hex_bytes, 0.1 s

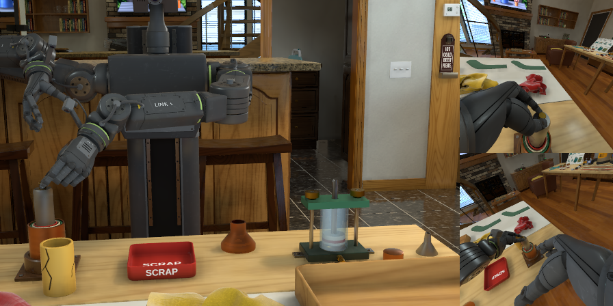R -385 157 1304, 73 62 -29, -57 31 -76, 81, tips 13 -10 103, 18 89 104, 3 90 105, -11 90 102, -24 88 86. L -357 269 1105, -70 70 -13, -22 -4 97, 5, tips 13 -24 104, 14 -46 105, 5 -38 53, -9 -36 47, -18 -35 43. Base. Camera 447, 0 19 98, 100 1 0

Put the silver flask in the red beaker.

8008008008008008000008008008008008008008008008008008008008008008007A480285A800800800FFF800800800800800800800800800800800800800800800800800800
